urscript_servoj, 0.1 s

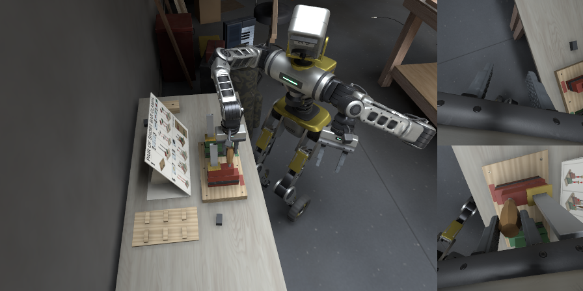R joints 111 1 -110 62 -62 84 4, 505 21 233, -1 0 -100, 79 -61 -1, 33. L joints 122 79 -89 122 -90 102 61, 384 357 332, 40 14 -91, 34 -94 0, 53. Torso joints 367. Base. Camera 1073 543 1102, -47 -49 -74, -71 70 -1
servoj([1.9381, 0.0114, -1.9129, 1.0742, -1.0809, 1.4712, 0.0630]) # right
rq_move(179) # right
servoj([2.1239, 1.3800, -1.5554, 2.1372, -1.5720, 1.7862, 1.0588]) # left
rq_move(132) # left
set_torso([0.367])
set_base([0.000, 0.000, 0.0000])

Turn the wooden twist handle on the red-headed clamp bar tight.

servoj([1.9640, 0.0038, -1.9619, 1.0793, -1.0329, 1.4409, 0.5648]) # right
rq_move(202) # right
servoj([2.1246, 1.3789, -1.5550, 2.1361, -1.5714, 1.7868, 1.0585]) # left
set_base([0.000, 0.000, 0.0001])
